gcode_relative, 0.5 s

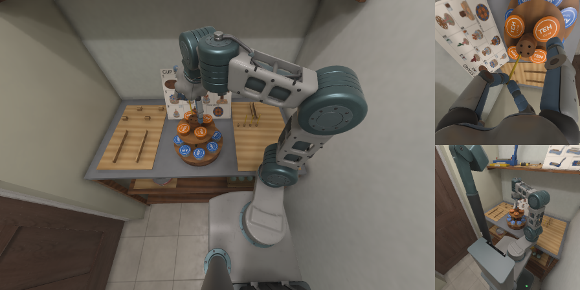R 476 261 362, 47 27 -84, -49 87 0, 1, tips 0 -9 157, 103 0 154, 0 12 157, -112 0 148. Base. Camera 10 162 730, 54 -1 -84, -2 -100 0

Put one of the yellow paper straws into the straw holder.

G91 G1 X2.4 Y-0.4 Z-10.8 A0.5 B0.5 C0.0 S0.0
